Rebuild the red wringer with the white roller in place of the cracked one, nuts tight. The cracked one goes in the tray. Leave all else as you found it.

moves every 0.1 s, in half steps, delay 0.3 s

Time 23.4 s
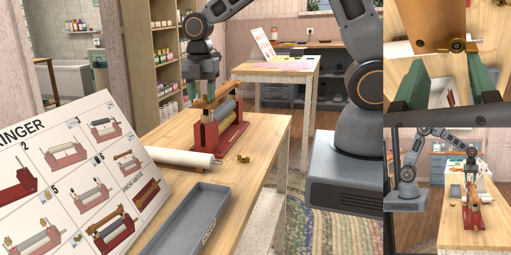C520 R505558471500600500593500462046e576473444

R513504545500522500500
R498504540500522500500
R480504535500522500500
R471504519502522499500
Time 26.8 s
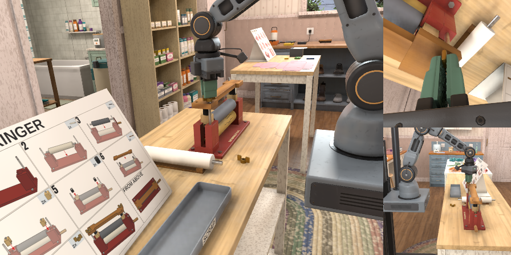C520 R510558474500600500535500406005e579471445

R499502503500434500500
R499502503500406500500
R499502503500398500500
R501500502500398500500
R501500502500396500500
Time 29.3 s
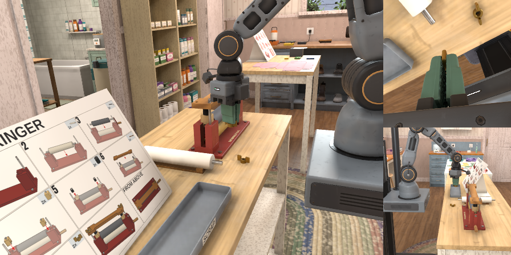C520 R523572448500600500572500569004e587469437

R508580483
R503566497
R501544502
R499526503
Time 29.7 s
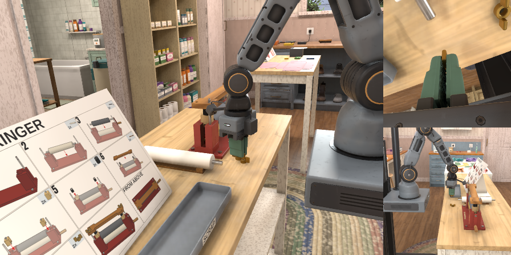C520 R526592440500600500564500577004e573473437

R499512503
R499506503
hold
hold
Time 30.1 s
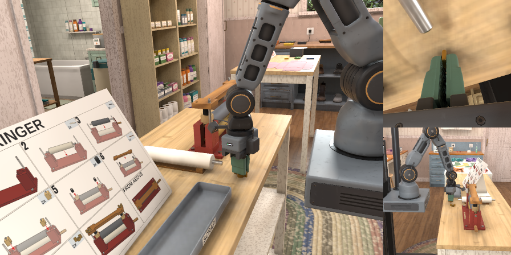C520 R527603439500600500563500577005e564478437

R499502503
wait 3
R499502503500500500540
R499502503500500500540
R499502503500500500540
R499502503500500500540
R499502503500500500540
R498504501500500500540
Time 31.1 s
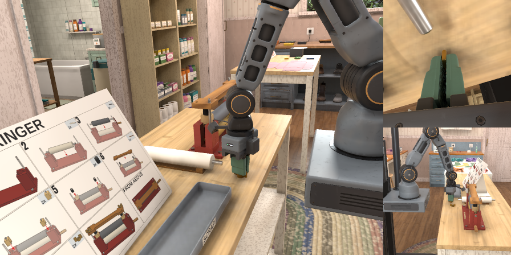C520 R526603440500600500563500577004e564478437

R498504501500500500536
hold
hold
R501502502
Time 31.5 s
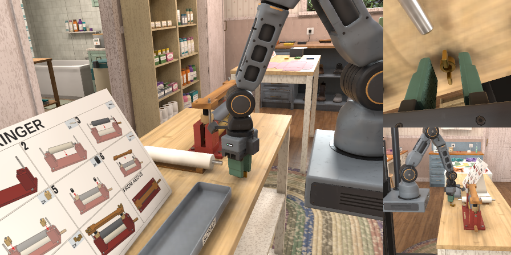C520 R526603439500600500563500577034e564478437

hold
hold
R498494505499498498500
R498470510499496498500
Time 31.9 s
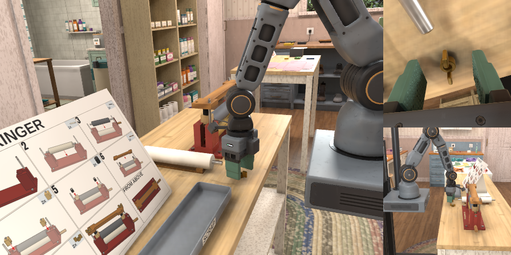C520 R527603439500600500563500577056e564478437

R496446521500486500500
R498430545500470500500
R493422564500456500500
R492420571500450500500
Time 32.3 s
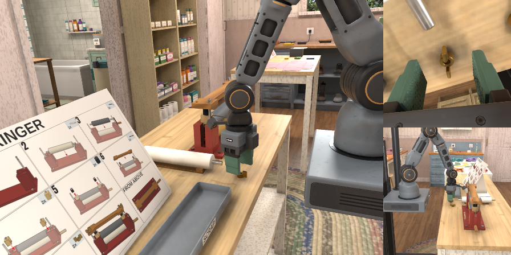C520 R526598441500600500561500579056e567476437

R494418570499450498500
R494418570499450498500
R493418573500450500500
R493418573500450500500
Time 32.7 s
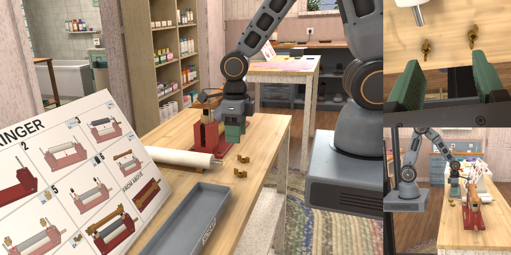C520 R525580454500600500532500595056e581470439

R493418573502448499500
R492420576502446499500
R491426583501444497500
R490442592499438498500
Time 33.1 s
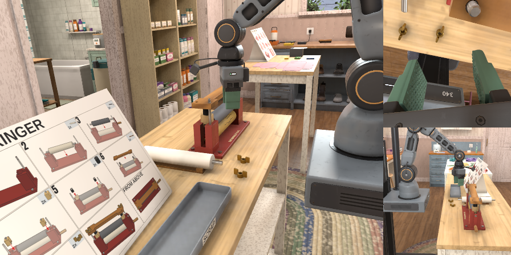C520 R525561469499600500495500600056e590468440

R490458601500430500500
R491478604500426500500
R492496606500424500500
R489508605502426499500
